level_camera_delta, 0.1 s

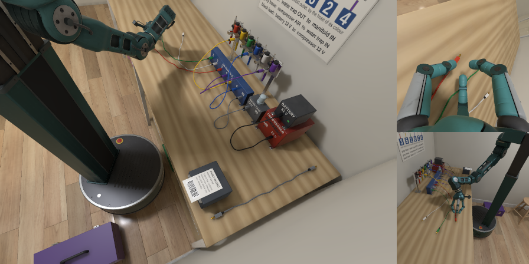R -229 607 1045, -32 64 69, 65 -38 66, 30, tips 0 -24 152, 20 11 152, -20 12 153. Base. Camera 1432, 8 84 54, 100 -9 0

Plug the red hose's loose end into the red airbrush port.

R500513500500500500499t500500500i500500500m500500500 B500500500
